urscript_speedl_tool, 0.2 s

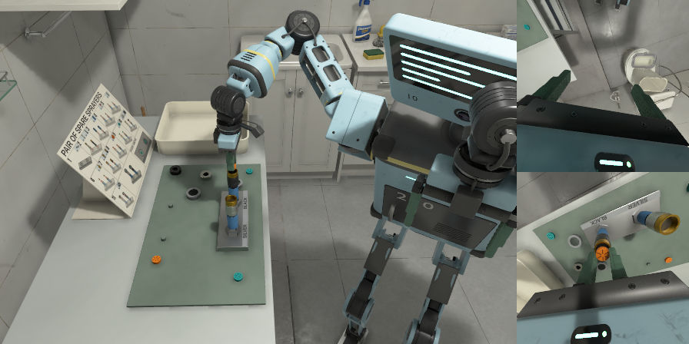R -81 718 899, 0 100 0, -13 0 -99, 23. L 297 462 404, 0 100 0, 85 0 -52, 110. Base. Camera 912, 0 64 77, 100 0 0

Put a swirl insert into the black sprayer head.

speedl(in_tool([0.000, 0.000, 0.010, 0.00, 0.00, 0.00]), a=5) # right
rq_move(206) # right
speedl(in_tool([0.000, 0.000, 0.000, 0.00, 0.00, 0.00]), a=5) # left
rq_move(0) # left
set_base([0.000, 0.000, 0.00])
